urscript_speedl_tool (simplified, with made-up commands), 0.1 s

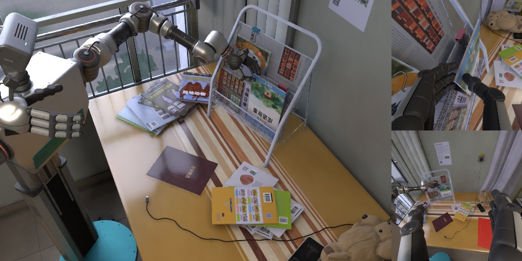R -328 587 648, 81 33 49, 51 3 -86, 126, tips 0 -75 145, 23 74 147, 0 74 147, -23 74 147. L 215 1069 1344, 74 61 -26, -49 24 -84, 10, tips 0 20 144, 23 -7 146, 0 -8 145, -23 -8 145. Base. Camera 1444, -3 72 69, 100 4 0

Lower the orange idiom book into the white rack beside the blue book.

right: speedl(in_tool([0.000, 0.000, 0.000, 0.00, 0.00, 0.00]), a=5)
right: rq_move(0)
right: set_thumb([0.000, 0.000, 0.000])
right: set_index([0.000, 0.000, 0.000])
right: set_middle([0.000, 0.000, 0.000])
right: set_ring([0.000, 0.000, 0.000])
left: speedl(in_tool([0.058, -0.049, -0.073, 0.35, 0.05, -0.03]), a=5)
left: rq_move(224)
left: set_thumb([0.000, 0.000, 0.000])
left: set_index([0.000, -0.056, 0.009])
left: set_middle([0.000, -0.034, 0.010])
left: set_ring([0.000, -0.034, 0.010])
set_base([0.000, 0.000, 0.00])
